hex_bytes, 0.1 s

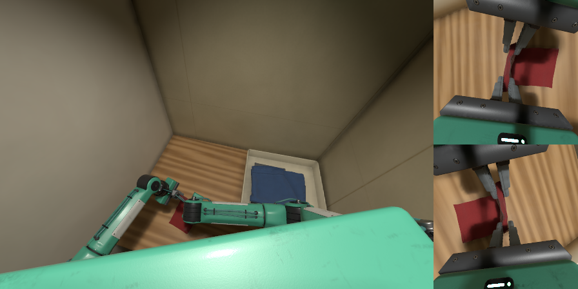R -116 808 266, -14 89 42, 46 -32 83, 13. L -184 806 304, 43 90 10, -46 32 -83, 13. Base. Head -9 52. Camera 906, 0 79 62, 100 0 0

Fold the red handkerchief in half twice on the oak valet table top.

80578E7DA7A67F97DEE9B8138737DD8467FB81AE9E800800800800800
